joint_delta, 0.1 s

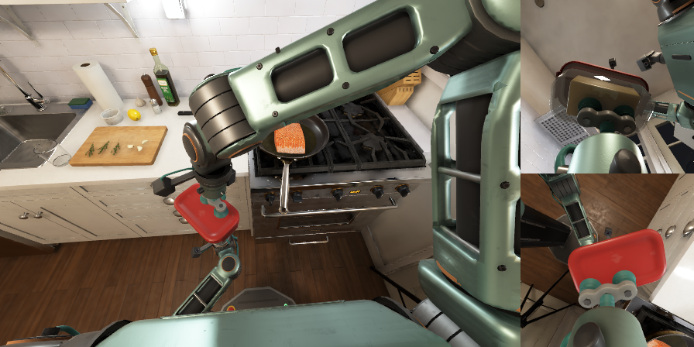R joints 138 0 73 115 41 -34 82, 339 85 1165, -5 17 -98, 72 69 8, 40. L joints -3 4 138 96 -60 -88 63, 343 107 1065, 0 0 100, -71 -71 0, 0. Torso joints 759. Camera 124 -5 1553, 61 -5 -79, -7 -100 0

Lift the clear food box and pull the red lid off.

R494496496503498510502500 L501502499501499501499500
